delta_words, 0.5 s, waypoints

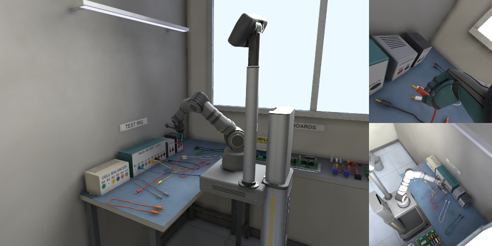R -43 490 1559, -16 99 1, 44 6 90, 6, tips 12 30 104, 19 49 105, 4 49 105. Base. Camera 625, 0 22 98, 100 2 0

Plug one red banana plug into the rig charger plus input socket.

R left 15 down 79 away 58 tipaway 1 cw 7 close 6t502519492i498488495m499494497
